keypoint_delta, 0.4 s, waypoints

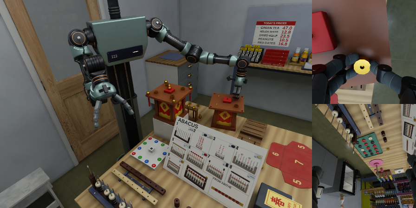R -205 397 576, 28 83 -49, 87 0 50, 126, tips 0 -75 146, 12 74 147, -12 74 147. L 505 601 1029, 0 100 0, 60 0 80, 15, tips 0 16 145, 12 -16 146, -12 -16 146. Base. Camera 795, -4 52 86, 100 8 0

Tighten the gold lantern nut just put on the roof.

R499500500501500500501500500i500500500m500500500 L500500498502499473503500529t500494498i500505498m500506498 B500500500
